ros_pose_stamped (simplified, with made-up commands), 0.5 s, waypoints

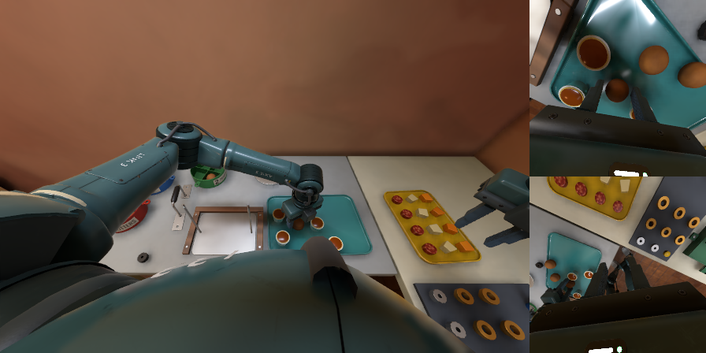R 355 -337 236, 1 0 -100, -59 -80 -1, 37. L 395 -10 32, 0 0 -100, 67 -74 0, 49. Base. Head 16 49. Camera 105 21 563, 64 18 -75, 27 -96 0
right_pose: {position: {x: 0.3553, y: -0.3373, z: 0.2363}, orientation: {x: -0.950, y: 0.313, z: -0.002, w: 0.002}}
right_gripper: {position: 0.0370}
left_pose: {position: {x: 0.3948, y: -0.0098, z: 0.0322}, orientation: {x: 0.933, y: 0.359, z: -0.001, w: 0.001}}
left_gripper: {position: 0.0490}
base: {forward: 0.0000, left: 0.0000, turn_left: 0.000}
head: {pan: 0.271, tilt: 0.851}

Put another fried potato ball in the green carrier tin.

right_pose: {position: {x: 0.3553, y: -0.3369, z: 0.2364}, orientation: {x: -0.950, y: 0.313, z: -0.002, w: 0.002}}
left_pose: {position: {x: 0.3954, y: -0.0097, z: 0.0328}, orientation: {x: 0.933, y: 0.359, z: 0.004, w: -0.001}}
left_gripper: {position: 0.0420}
base: {forward: -0.0003, left: -0.0002, turn_left: 0.000}
